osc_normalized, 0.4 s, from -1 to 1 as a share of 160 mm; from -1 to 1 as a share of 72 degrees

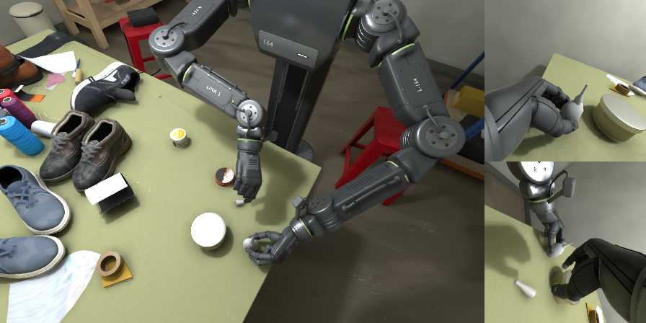R 536 113 86, 37 -10 -93, 68 71 19, 18, tips 13 18 104, 13 61 105, 5 37 62, -9 34 55, -18 33 50. L 625 194 27, 30 -83 -47, -94 -34 0, 18, tips 13 -22 105, 20 -52 105, 5 -53 105, -8 -36 47, -18 -35 43. Camera 774 231 624, -49 -27 -83, -53 85 4

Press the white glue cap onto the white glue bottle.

[-0.018, -0.024, -0.027, -0.024, 0.018, -0.001, 0.56, 0.000, 0.000, 0.000, 0.000, 0.000, 0.000, 0.000, 0.000, 0.000, 0.000, 0.000, 0.000, 0.000, 0.000, 0.000, 0.000, 0.000, 0.000, 0.000, 0.000, 0.000, 0.91, 0.000, 0.000, 0.000, 0.000, 0.000, 0.000, 0.000, 0.000, 0.000, 0.000, 0.000, 0.000, 0.000, 0.000, 0.000]
